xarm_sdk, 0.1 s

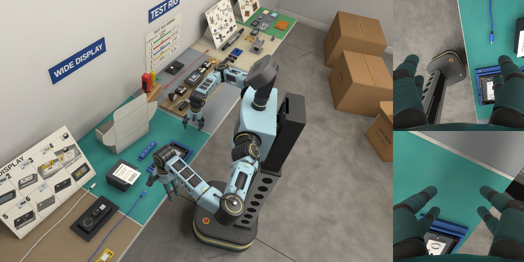R 350 -131 69, 1 0 -100, -100 -9 -1, 62, tips 19 -39 131, 19 39 131, -19 39 131, -19 -39 131. L 383 380 201, 0 0 -100, 87 -50 0, 112, tips 19 66 131, 19 -66 131, -19 -66 131, -19 66 131. Base. Camera 225 1018 1299, 6 -67 -74, -97 -20 11
right.set_servo_cartesian([349.8, -130.6, 68.7, -179.4, -0.1, -84.6])
right.set_gripper_position(469)
right.move_thumb(18.6, -39.0, 131.3)
right.move_index(18.6, 38.9, 131.0)
right.move_middle(-18.6, 39.0, 130.9)
right.move_ring(-18.6, -38.9, 130.8)
left.set_servo_cartesian([383.1, 380.2, 200.8, 179.9, 0.2, 60.1])
left.set_gripper_position(850)
left.move_thumb(18.6, 66.1, 131.0)
left.move_index(18.6, -66.1, 131.1)
left.move_middle(-18.6, -66.1, 131.1)
left.move_ring(-18.6, 66.1, 131.0)
base.move(0.0, 0.0, 0.0)

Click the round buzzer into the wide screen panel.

right.set_servo_cartesian([324.3, -213.9, 67.4, -180.0, -0.2, -76.1])
right.set_gripper_position(472)
right.move_thumb(18.6, -38.9, 131.1)
right.move_index(18.6, 39.2, 131.0)
right.move_middle(-18.6, 39.3, 130.9)
right.move_ring(-18.6, -39.3, 130.8)
left.set_servo_cartesian([383.1, 380.0, 200.8, 180.0, 0.0, 60.1])
base.move(0.0, 0.1, 0.0)
